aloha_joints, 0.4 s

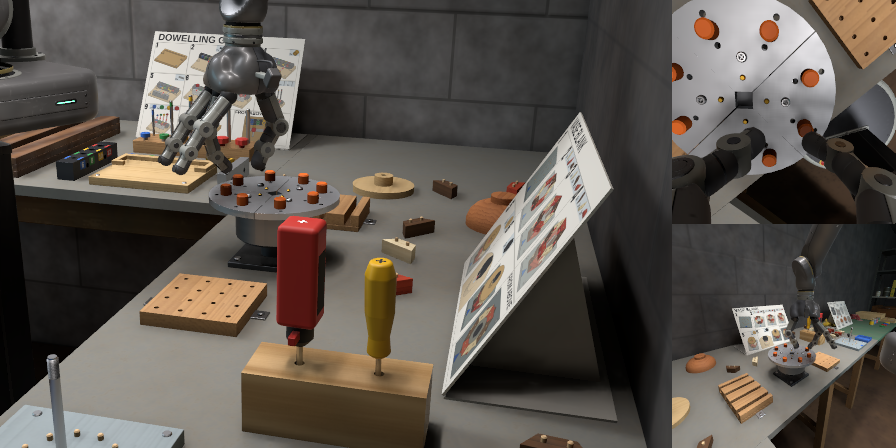R joints -77 26 -47 125 16 47 110, 402 241 169, 0 -3 -100, -36 -93 3, 33, tips 0 -30 176, 30 113 166, 0 27 178, -30 113 166. Torso joints 785. Camera 1241 -630 478, -57 76 -33, 80 61 3
[-1.348, 0.459, -0.819, 2.190, 0.272, 0.819, 1.918, 0.22, 0.000, -0.030, 0.176, 0.030, 0.113, 0.166, 0.000, 0.027, 0.178, -0.030, 0.113, 0.166, 0.785]

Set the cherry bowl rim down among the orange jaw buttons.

[-1.287, 0.575, -0.698, 1.957, 0.261, 0.860, 1.777, 0.41, 0.000, -0.044, 0.176, 0.030, 0.125, 0.157, 0.000, 0.041, 0.178, -0.030, 0.124, 0.158, 0.785]
